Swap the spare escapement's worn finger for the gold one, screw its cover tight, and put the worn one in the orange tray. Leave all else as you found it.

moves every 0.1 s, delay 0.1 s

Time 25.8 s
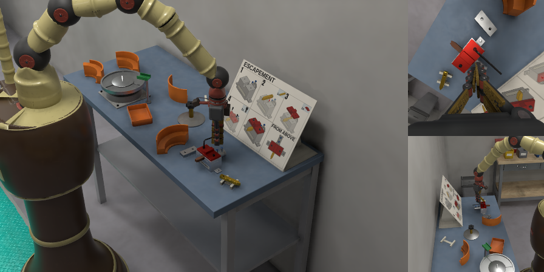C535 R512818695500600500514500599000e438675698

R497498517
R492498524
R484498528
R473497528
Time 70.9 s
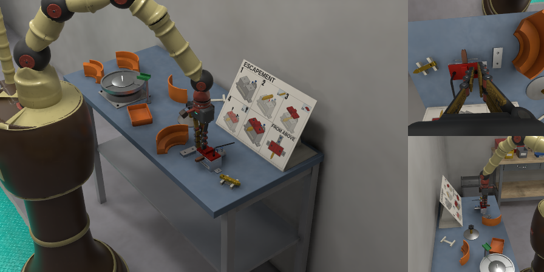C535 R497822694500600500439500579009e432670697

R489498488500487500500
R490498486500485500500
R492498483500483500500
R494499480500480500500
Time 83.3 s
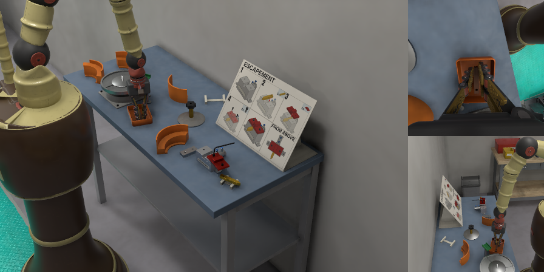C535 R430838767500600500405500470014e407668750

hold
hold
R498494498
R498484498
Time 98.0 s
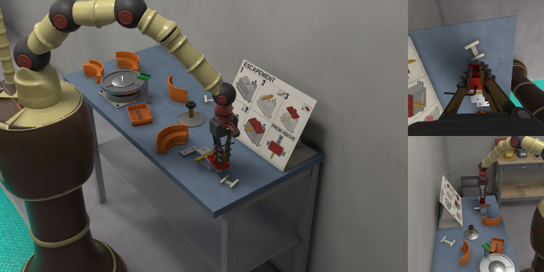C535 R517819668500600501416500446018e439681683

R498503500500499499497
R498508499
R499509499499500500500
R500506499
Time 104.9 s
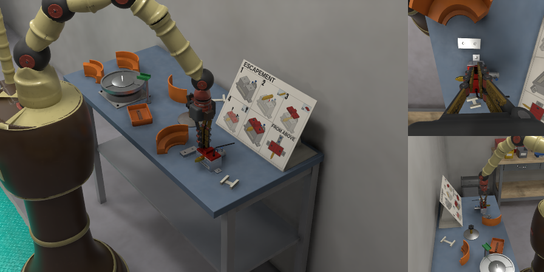C535 R498822698499600500589501546009e433671700

R499495501
hold
hold
R498496501
R498497501499500500510
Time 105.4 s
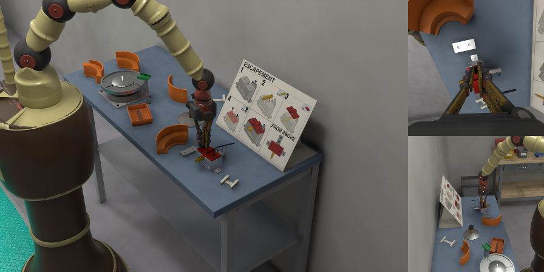C535 R498822698499600500590501543009e433671700

R498497501499500500506
R498498501500500500500
hold
hold
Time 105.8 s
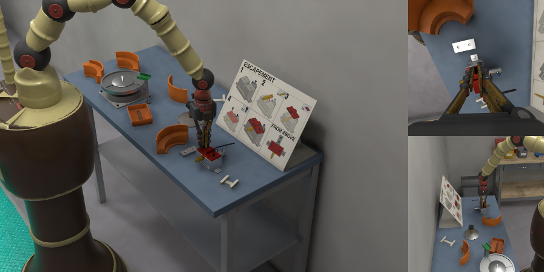C535 R498822698499600500590501543011e433671700

R500498500
R500496500
R499487500
R499478500500498500503
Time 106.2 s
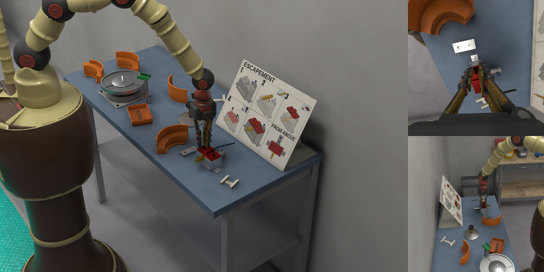C535 R498822698499600500590501543015e433670700

R503473498500488500500
R506477496500476502500
R513486494499462503500
R516496492499452504500
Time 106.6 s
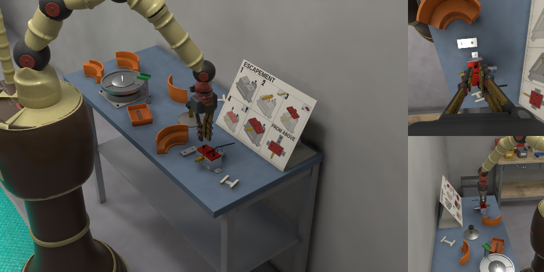C535 R501812696497600498571503571017e431666700

R518499491500447504500
R518498491501447505500
R516498491501447505500
R515498491501447505500
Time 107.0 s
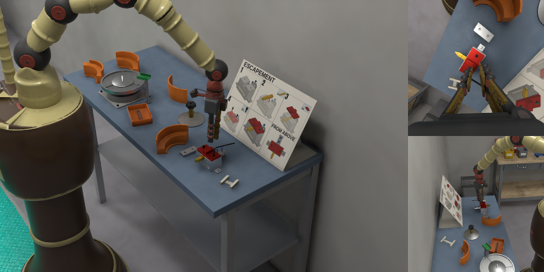C535 R509812693493600495509505599018e437673699

R514498492502452505500
R513498494502460505500
R508501496501472503500
R504504498500484502500
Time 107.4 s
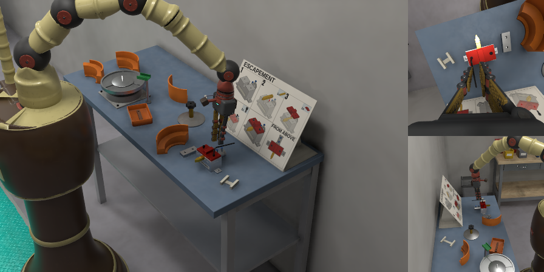C535 R516812690489599491443501582018e441678699

R500503499500493501500
hold
hold
hold
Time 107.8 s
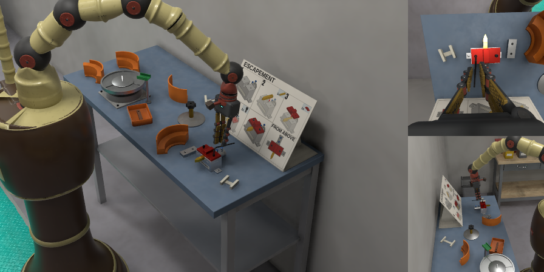C535 R516814689488599491438500579018e442679699

hold
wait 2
R499503500500501500500
R499509499500503500500
R499511499500504499500
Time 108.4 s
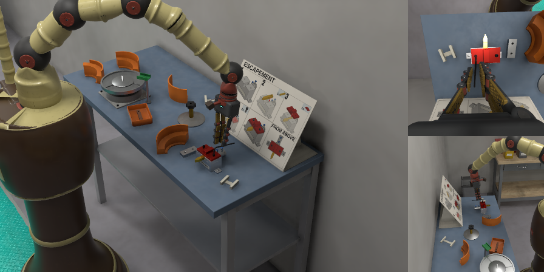C535 R516816689488599491440500580018e443681699

R499508500500503499500
R498503500
hold
hold
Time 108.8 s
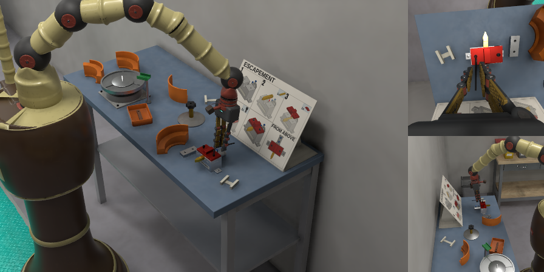C535 R516819689488599491442500582018e443683698

R499498500500500500482
hold
hold
R498498501
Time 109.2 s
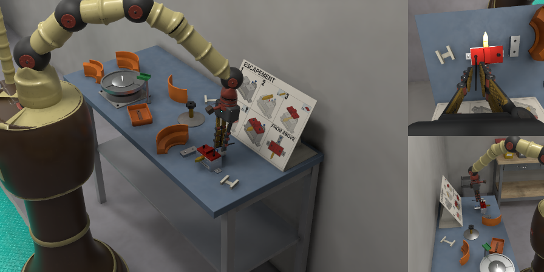C535 R517819689488599491442500582018e443683698

hold
hold
hold
hold
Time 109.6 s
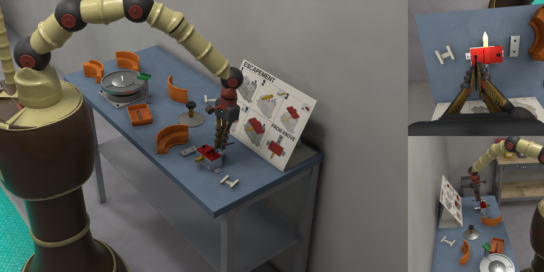C535 R516818689488599491442500582004e443683698

hold
hold
hold
hold
R497497499504500494500
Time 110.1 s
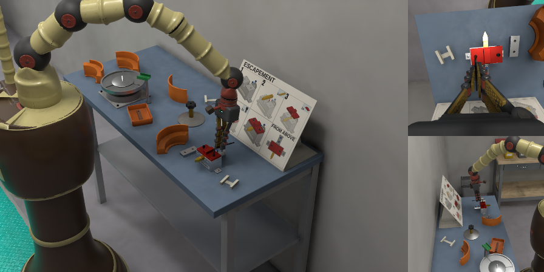C535 R516819689489599492442500582004e443683698

R495495498507500490500
R495495497507500491500
R496496497503503495500
R499498494501521499500
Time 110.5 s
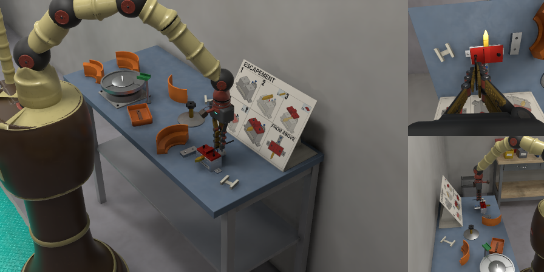C535 R516817688501600500443501583004e438676695

R501499491500540501500
R501499488499549501500
R498499487499551501500
R495498487499551500500
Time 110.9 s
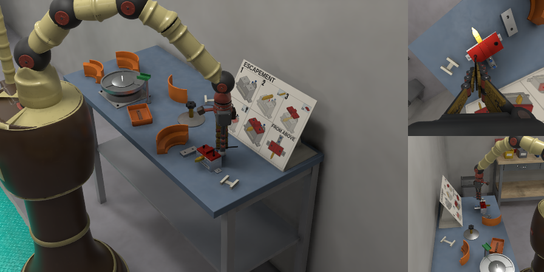C535 R517818683500600500506500600004e439677692

R493498488499551500500
R491498490499551501500
R489498491500551501500
R487498493500551501500
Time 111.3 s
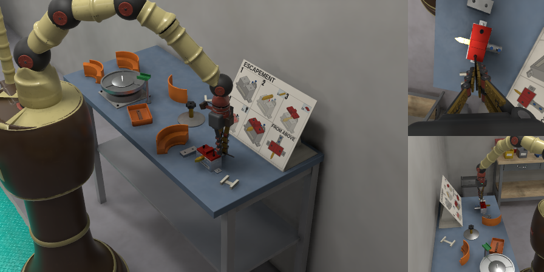C535 R514817677501600500579500561004e438676689

R486498495500551501500
R485499498500552501500
R485499501500552501500
R485499503500553502500
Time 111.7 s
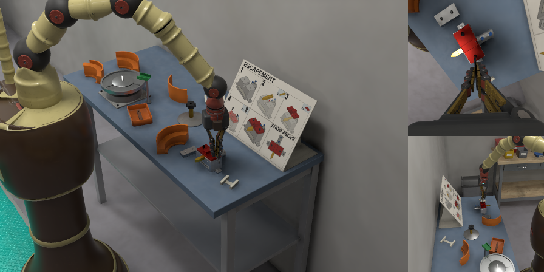C535 R508817675501600499600499492004e435673688

R486499505501550502500
R491499505501532501500
R495499504501513500500
hold
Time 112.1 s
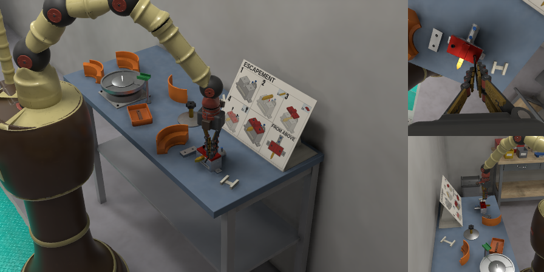C535 R506817676500600499591500458005e434672688

R497499503501503500500
hold
R498499503501500500500
R501499502501489500500
R504498501501479500500
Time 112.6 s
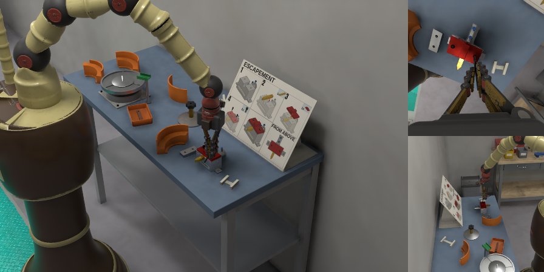C535 R506817676499600499593500464004e434672688

R504497501501483500500
R502495502501492499500
R500487503501496499500
R499480505501493499500
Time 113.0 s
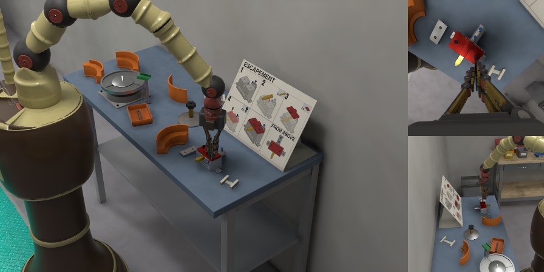C535 R507817676499600499598501478004e434672688

R499483511500479500500
R498492516500463500500
R499497520500452500500
R499497521501449500500
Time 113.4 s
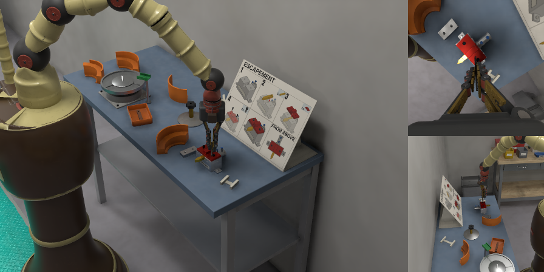C535 R507812681500600499598500517004e433669692

R498498520501452500500
R498498518501459500500
R498500513501471500500
R499502508500482500500
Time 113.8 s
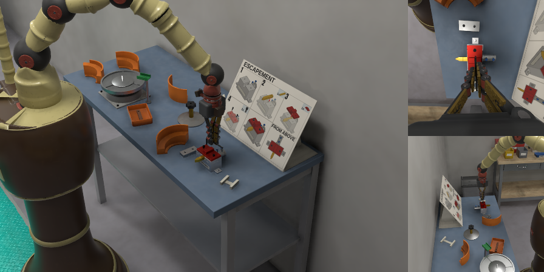C535 R507812690500600500564501576004e433668696

R499501503500492500500
hold
hold
R498498500
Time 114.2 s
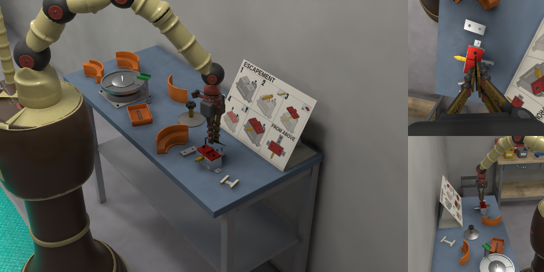C535 R507813691499600499559501581004e433669696

Re505500500
hold
hold
hold
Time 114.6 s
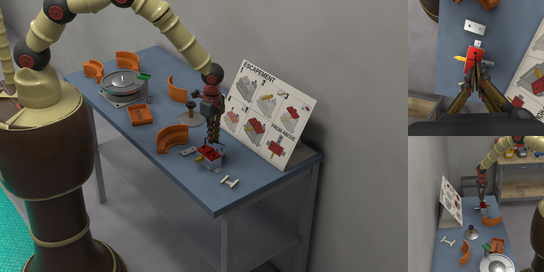C535 R507813691500600500559501581004e434669696

hold
hold
R495501503500499499500
R492505505500499498500
R493505504
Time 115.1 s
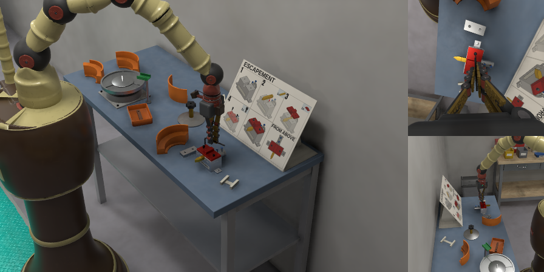C535 R505815692501600499558500581004e433668697

R497502502
R499501500
R499502500
hold
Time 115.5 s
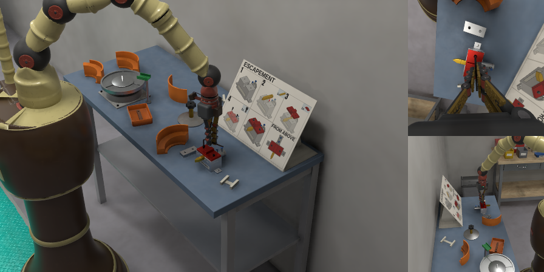C535 R505816692501600500558500581004e434669697

hold
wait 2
R498499500500500500510
R498499500500500500507
hold
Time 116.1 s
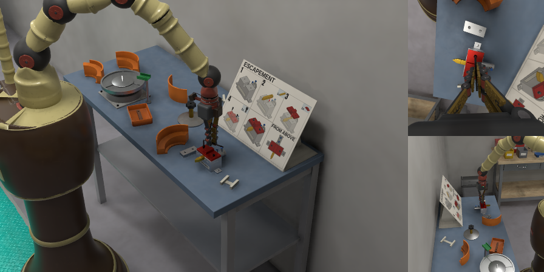C535 R505816692501600499558500581004e434669697

hold
hold
hold
hold
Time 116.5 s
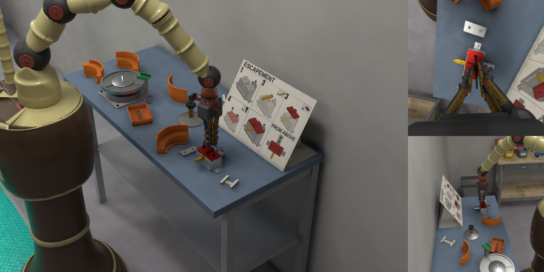C535 R505816692501600500558500581013e434669697

R499495501
R499491501
R499486500
R498484500500498500500
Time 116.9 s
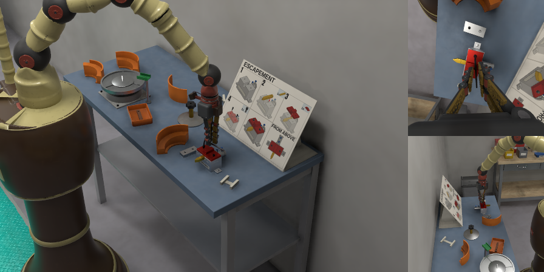C535 R505813692501600499558500582013e433668697

R499488501500490500500
R501494503500480500500
R503498504500470500500
R504499504500462500500
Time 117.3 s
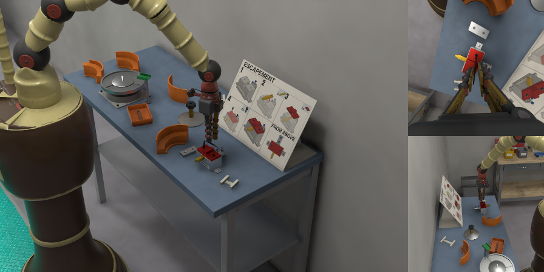C535 R507811693501600500527500596013e432667697

R503499504500458500500
R503499505500457500500
R503499505500456500500
R503499505500456500500
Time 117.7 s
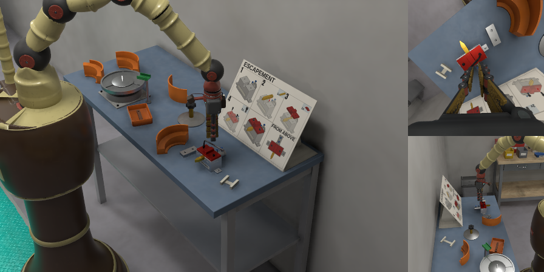C535 R509811695501600500463500593013e433668698

R503499504501456500500
R503498504501456500500
R503498504501456500500
R503499504500456500500
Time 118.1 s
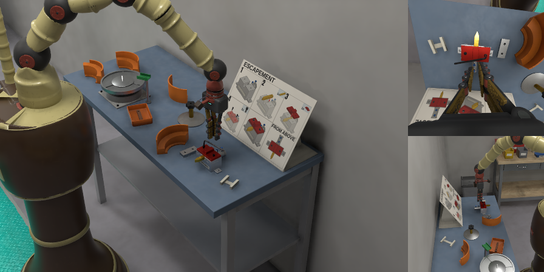C535 R511811697500600501414499551013e434669699

R503500504500456499500
R503501504501457499487
R503503504501462500500
R502506503500469500500
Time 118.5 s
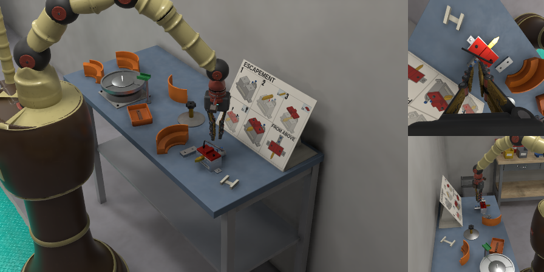C535 R512813698499600501400499500013e436671700

R500511502500481500500
R499513502
R499508501
hold
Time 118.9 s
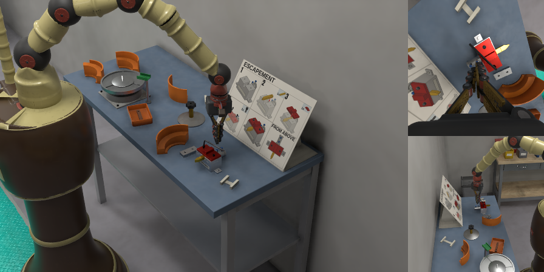C535 R513818699499600501401499483000e438675700

hold
hold
R499498494
R498498486
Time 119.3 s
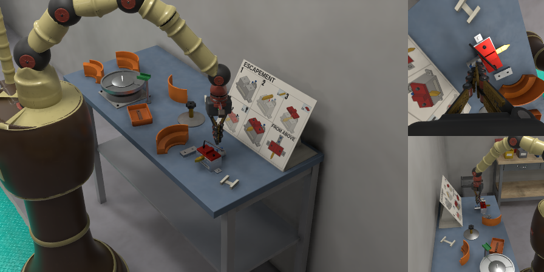C535 R513818697499600501401499483000e438675700

R495498478
R489498474
R478498473
R467498476
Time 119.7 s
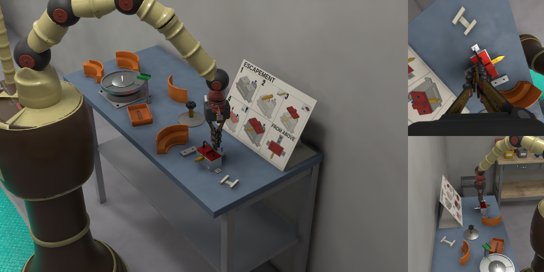C535 R508818687499600501401499483000e436673694

R455497489
R449498505
R455498525
R469498541
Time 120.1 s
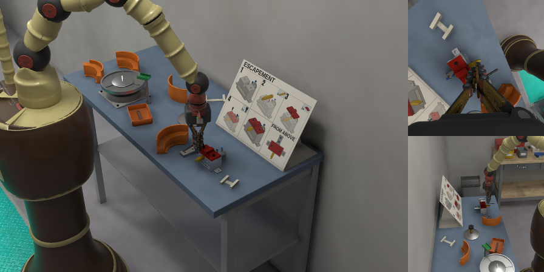C535 R489818688500600501401500483000e428664694

R492499550
R513500549
R533500537
R546498520
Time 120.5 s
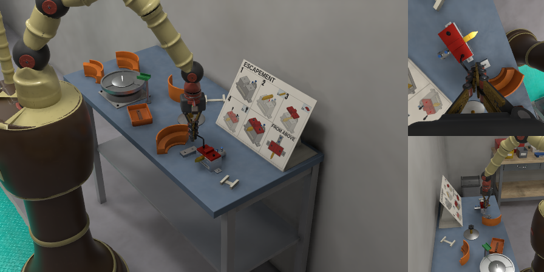C535 R493818708499600500401499483000e430666705

R549498496
R543498475501500499500
R527498458
R508497450
